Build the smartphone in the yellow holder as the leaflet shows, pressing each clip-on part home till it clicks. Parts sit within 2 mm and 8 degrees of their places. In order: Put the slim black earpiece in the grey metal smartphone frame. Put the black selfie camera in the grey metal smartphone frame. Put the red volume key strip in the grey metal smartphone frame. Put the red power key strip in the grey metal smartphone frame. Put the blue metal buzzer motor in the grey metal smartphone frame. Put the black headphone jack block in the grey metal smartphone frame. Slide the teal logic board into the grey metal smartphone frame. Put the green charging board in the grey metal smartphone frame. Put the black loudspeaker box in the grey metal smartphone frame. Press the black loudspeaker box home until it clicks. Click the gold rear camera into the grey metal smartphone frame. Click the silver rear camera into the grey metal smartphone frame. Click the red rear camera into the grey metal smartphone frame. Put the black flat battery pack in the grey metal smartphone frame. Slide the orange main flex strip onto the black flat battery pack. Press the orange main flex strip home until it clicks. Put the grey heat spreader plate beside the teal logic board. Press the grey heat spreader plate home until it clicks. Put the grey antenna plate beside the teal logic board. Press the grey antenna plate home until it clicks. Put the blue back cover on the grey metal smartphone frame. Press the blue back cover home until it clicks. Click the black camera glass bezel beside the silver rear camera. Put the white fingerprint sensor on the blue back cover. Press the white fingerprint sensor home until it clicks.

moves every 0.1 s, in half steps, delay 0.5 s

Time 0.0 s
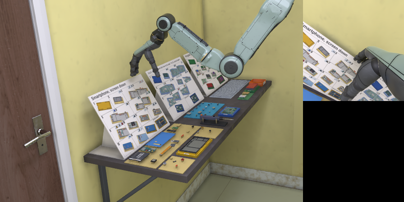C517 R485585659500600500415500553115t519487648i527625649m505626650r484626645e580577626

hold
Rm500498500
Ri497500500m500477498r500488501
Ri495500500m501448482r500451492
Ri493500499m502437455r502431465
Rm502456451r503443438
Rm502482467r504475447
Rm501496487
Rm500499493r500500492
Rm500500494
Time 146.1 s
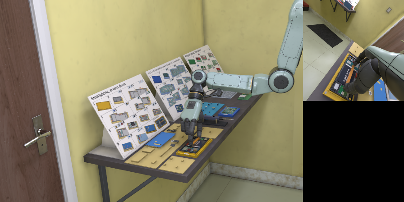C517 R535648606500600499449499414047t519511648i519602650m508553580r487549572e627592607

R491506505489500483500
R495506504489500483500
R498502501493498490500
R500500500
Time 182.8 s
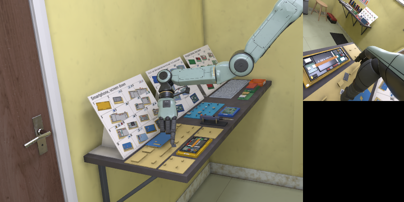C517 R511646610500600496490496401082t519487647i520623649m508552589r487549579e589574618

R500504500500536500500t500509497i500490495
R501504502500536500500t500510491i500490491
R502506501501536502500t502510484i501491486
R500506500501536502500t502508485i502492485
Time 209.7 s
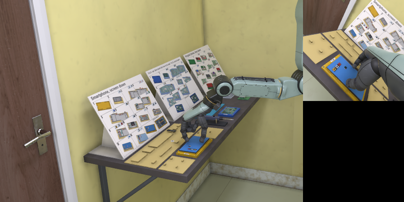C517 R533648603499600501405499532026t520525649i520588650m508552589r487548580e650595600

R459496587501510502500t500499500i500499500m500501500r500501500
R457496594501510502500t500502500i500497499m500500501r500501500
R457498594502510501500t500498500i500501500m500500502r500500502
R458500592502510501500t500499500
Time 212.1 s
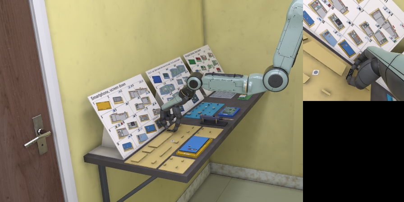C517 R511651650498600501412497547014t520533648i521580650m508552589r487549580e622591609

hold
Rm500500496r500500496
Rt501503499i501497499m500500496r500500497
R500502500t501504499i501497499m500500496r500500497
Rt501505499i501496499m500500496r500501497
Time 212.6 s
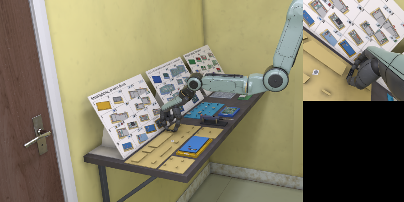C517 R511651650497600501412497547014t520533648i521580649m508552589r487549580e622591609

Rm500500496r500501497
R499500498m500500496r500501497
R501494496m500501497r500501497
R503488491t500503500i500498500m500501498
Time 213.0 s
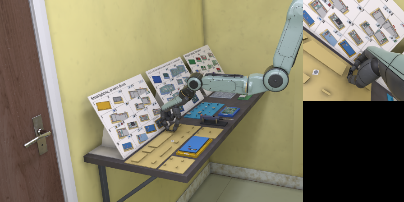C517 R511651650497600501412497547006t519538648i521574649m508552584r487549574e622591609

R508488472t500502500m500501498r500501498
R514492454t499495502i498506502m500499513r500498511
R519494436t499498502i499504502
R521494423500498500500t499501501i499500501
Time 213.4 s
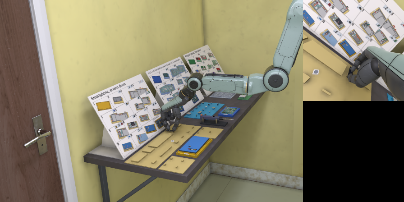C517 R511651650497600501412497547001t520542647i522571648m508552578r487550571e622591609

R516496443t500505500
R506500477t500505500i500496500
Rt500504500i500496500
Rt500504500i500496500
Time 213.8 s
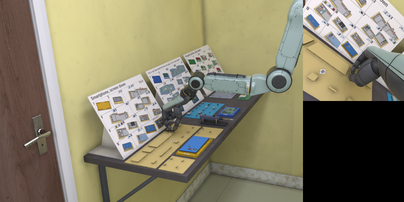C517 R513649644497600502412497547000t520543647i522571649m508552579r487550571e625592607

Rt500504500i501496500
Ri501496500
Rt500495500i500501500
R498496507500498500500t500491500i499506500
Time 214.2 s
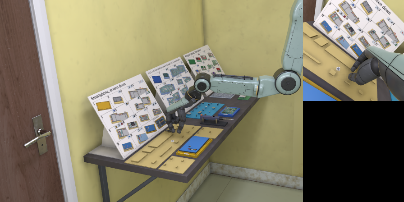C517 R516648633497600502412497547000t519545649i521571650m508552590r487548580e631593603

R494492514500496500500t500489500i499509500
R489492526499494498500t500489500i499511500
R486494538499492498500t500491500i499509500
R481496547498488499500i499505500
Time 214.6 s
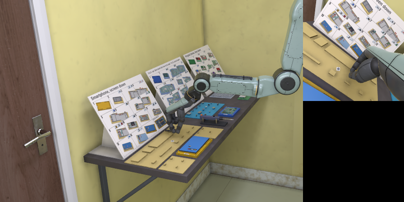C517 R516649633497600502412497547000t520549649i522567650m508552590r487548580e631593604

R480498552497488497500
R481500547499490498500
R486504538499490498500
R491506526
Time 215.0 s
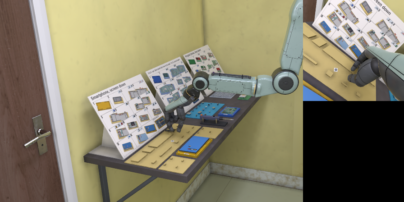C517 R515647636498600502410497544007t519538649i521575650m508552590r487548580e629593605

R494504516500496500500
R498504507
hold
hold
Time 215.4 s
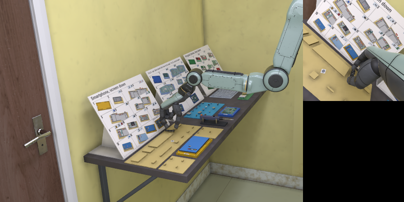C517 R511647646500600500407500536015t519532649i520580650m508552590r487548580e621591610

hold
R500506500
R500514500
R500514500
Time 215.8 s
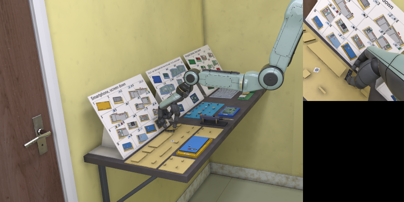C517 R509648650500600499406500533015t519532649i520580650m508552590r487548580e618590612

R500510500501500502500
R500506500
R502504499
R500502500
R500502500
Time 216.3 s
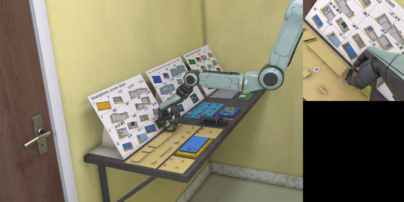C517 R509650650500600499406501533015t519532649i520580650m508552590r487548580e618590612

R500502500
Rt500503500i500498500
Rt500506500i500495500
hold
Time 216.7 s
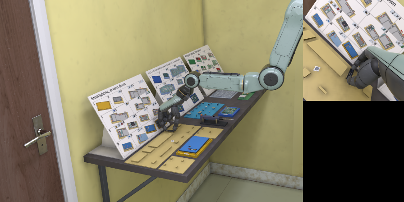C517 R509651650500600500406500533015t519532649i520580650m508552590r487548580e619590612

Rt500502500i501494500
Rt501504499i501496499m500500499
Rt501508498i501492498m500500497r500500497
Rt501510497i501491497m500499496r500500496
Rm500500496
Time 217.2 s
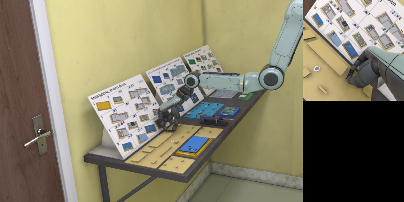C517 R509651650499600500406500533011t519535649i520578650m508552590r487548580e619590612

Rm500500496r500500497
Rm500500496r500500497
hold
Rt501512497i502489497m500500496r500501497
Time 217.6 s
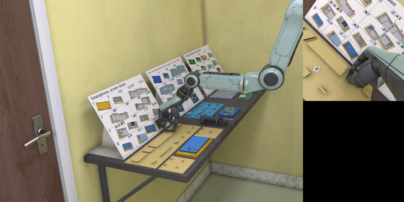C517 R509651650499600500406499533011t519534649i521577651m508552588r487548578e619590612

Rt501515496i502486496r500501497
R500500500i502485496m500500496r500501497
Rm500501497r500501497
hold
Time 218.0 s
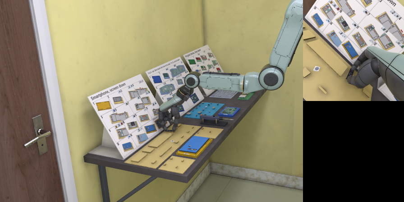C517 R509651650499600500406500533011t519534649i521577650m508552583r487548574e619590612

hold
R501494496m500501499r500502499
R505488488500502500500
R510488472
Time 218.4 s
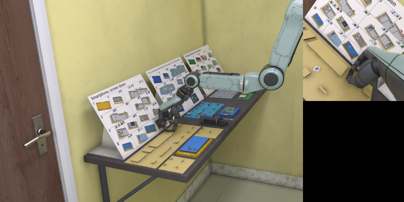C517 R509651650499600500406500533011t519535649i521578651m508552578r487550570e619590612

R515490454500504500500
R519492436500504500500
R525494422500504500500
R527496415500506500500
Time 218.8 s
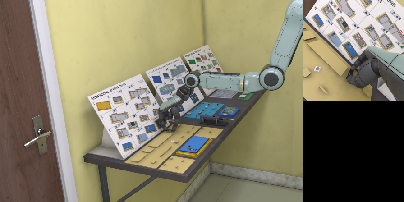C517 R509651650499600500406500533012t519535649i521577651m508554576r487552568e619590612

R528496410500506500500
R529498408500506500500
R529500410500506500500
R529500410500506500500
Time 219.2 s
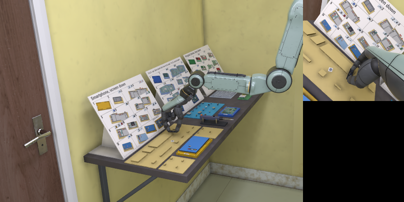C517 R513649638499600500407499536012t519535649i521577651m508554576r487552568e625592608

R528500410500506500500
R525500417499504498500
R524500426498504499500
R520500440498504501500
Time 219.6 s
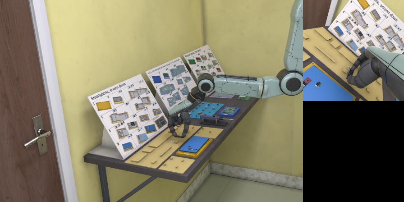C517 R520648618499600501409498540012t519535649i521577651m508554576r487552568e634594602

R515500452
R511500466499502498500
R506500477
R503500489
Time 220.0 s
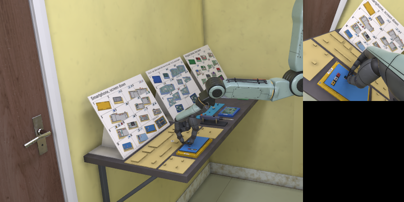C517 R526648600499600502410498544012t519535649i521577651m508554576r487552568e641595599

hold
hold
hold
R501504502494500502500
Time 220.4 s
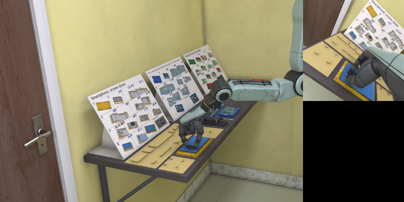C517 R529647590498600502412498547012t519535649i521577651m508554576r487552568e642595598

R501506502492500502500
R501506502494500502500
R501504502
hold
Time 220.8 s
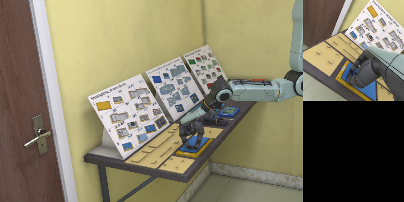C517 R529647589499600501411498546012t519535649i521577651m508554576r487552568e642595598

R500502500
hold
hold
hold
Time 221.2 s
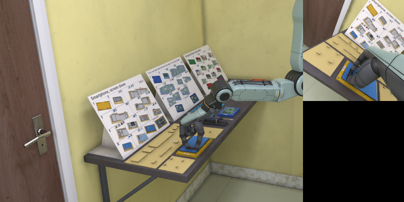C517 R529649589498600497412499547012t519535649i521577651m508554576r487552568e643595599

R500504500
R500508500
R502512499
R502516499
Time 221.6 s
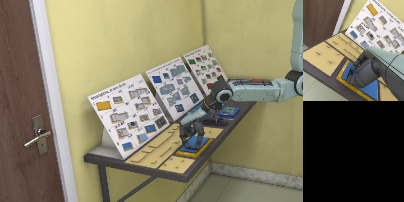C517 R529649589498600497412499547012t519535649i521577651m508554576r487552568e643595599

R502520501
R504522501
hold
hold
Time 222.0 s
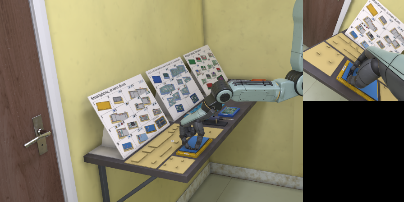C517 R529649589497600497412499547012t519534649i521577651m508554576r487552568e643595599

R502516501
R502508499
R502504499
R500502500
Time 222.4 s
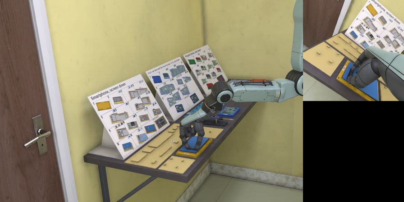C517 R529650589496600497412498547012t518535649i521577651m508554576r487552568e644595599

R500500500
hold
hold
Rt502514497i502487496m500500501r500499501
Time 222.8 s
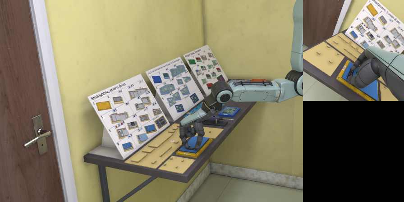C517 R529649589497600497412499547012t518535649i521577651m508554576r487552568e643595599

Rt502507498i501493498m500501504r500498505
Rt501500499i500500499m500499507r500499507
Rt501498500i500503500m500498511r500497509
Rt501497500i499503500r500498507
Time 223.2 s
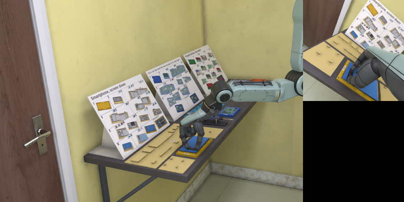C517 R529649589497600497412499547012t519534649i521577651m508554576r487552568e643595599

Rm499500506
Rt500499500
hold
hold
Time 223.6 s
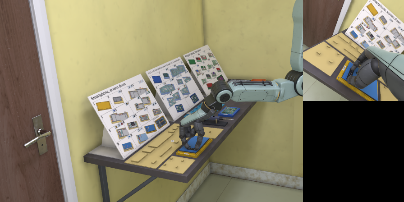C517 R529649589498600497411499547012t519534648i521578650m508553582r487550574e643595599

R500492500
R500482500
R500482500
R500486500
hold
